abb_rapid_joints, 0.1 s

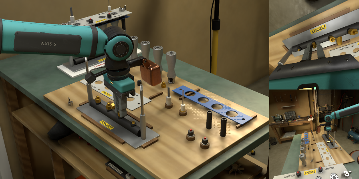R joints 7 0 104 0 76 -12, 645 -72 920, 0 0 -100, -9 100 0, 18. Camera 218 -1101 1608, 37 79 -48, 89 -44 -5
MoveAbsJ [7.0,-0.2,104.2,0.1,76.1,-12.2], vmax, fine, tool0;
g_MoveTo 17.6;

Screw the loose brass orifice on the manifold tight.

MoveAbsJ [7.1,-0.3,104.2,0.2,76.0,-29.3], vmax, fine, tool0;
g_MoveTo 24.6;
